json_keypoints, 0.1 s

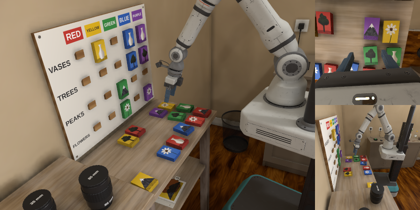R 528 199 884, 21 12 -97, 32 -95 -4, 72. Camera -200 1028 1436, 62 -63 -47, -74 -66 -9
{"arm": {"points": [502.0, 184.9, 1000.0, 513.0, 242.7, 885.6, 542.6, 155.2, 881.7]}}

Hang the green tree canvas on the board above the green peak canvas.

{"arm": {"points": [507.1, 187.0, 966.3, 501.0, 235.5, 847.3, 531.1, 148.0, 846.1]}}
